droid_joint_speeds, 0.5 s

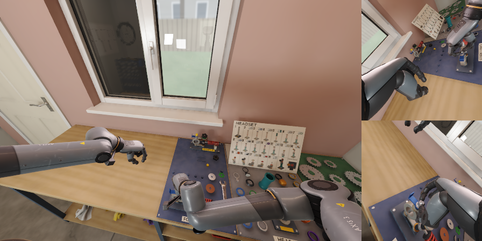R joints 56 38 -96 121 11 -69 92, 409 68 116, 0 4 -100, 91 41 2, 4, tips 17 31 107, 25 59 109, 6 45 63, -14 43 56. L joints 41 105 -62 135 85 -27 3, 469 267 232, 0 -1 -100, -73 68 -1, 3, tips 17 -32 123, 25 -60 125, 6 -44 75, -13 -40 66. Torso joints 764. Base. Camera 137 13 730, 81 12 -58, 15 -99 0

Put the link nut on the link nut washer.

[-0.01, 0.00, -0.01, -0.02, -0.01, 0.01, 0.00, 0.91, -0.001, -0.015, 0.003, 0.000, 0.016, 0.004, 0.000, 0.000, 0.000, 0.000, 0.000, 0.000, 0.00, 0.00, 0.00, 0.00, 0.00, 0.00, 0.00, 0.96, 0.000, 0.000, 0.000, 0.000, 0.000, 0.000, 0.000, 0.000, 0.000, 0.000, 0.000, 0.000, 0.000, 0.000, 0.000, 0.000]
